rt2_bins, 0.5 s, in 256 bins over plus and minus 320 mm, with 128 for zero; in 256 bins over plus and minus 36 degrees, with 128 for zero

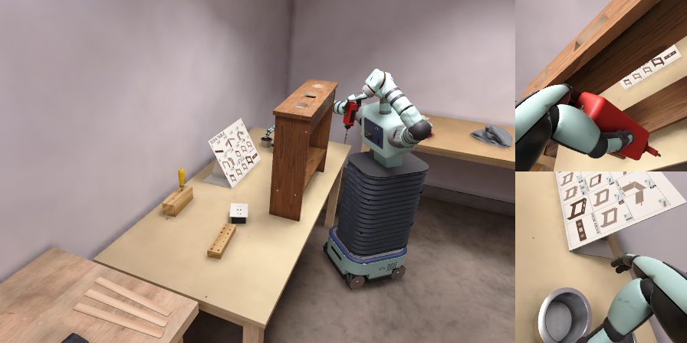R 520 -494 839, 0 0 -100, 100 3 0, 81, tips 13 -31 90, 18 109 90, 4 110 92. L 411 167 1229, 4 -8 -100, -92 38 -7, 32, tips 30 -16 104, 15 -63 105, 3 -58 104. Base. Camera 1364 1618 1787, -28 -83 -47, -95 30 4

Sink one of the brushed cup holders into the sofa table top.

0 127 127 111 128 128 128 0 128 129 129 128 126 130 128 126 129 128 128 128 128 128 128 201 128 128 128 128 128 128 128 128 128 128 128 128
